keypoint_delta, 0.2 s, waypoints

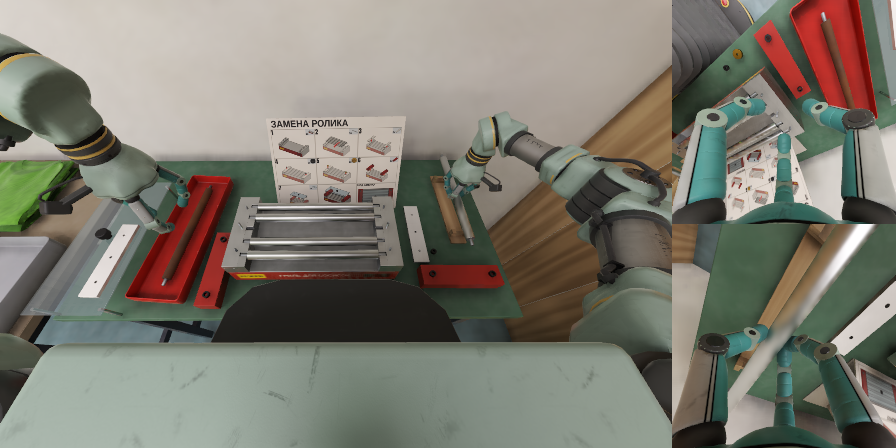R 391 580 489, 0 100 0, -100 0 -3, 14, tips 0 -29 147, 2 5 145, -8 5 144. L -338 364 258, 0 100 0, -100 0 7, 49, tips 0 32 147, 28 -16 146, -28 -16 146. Base. Head 0 57. Camera 659, 0 84 54, 100 0 0

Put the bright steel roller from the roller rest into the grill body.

R500479501495501499504501499t500529485i481477479m518484485 L500500500504500500495500500t500500500i500500500 B500500500 E500500
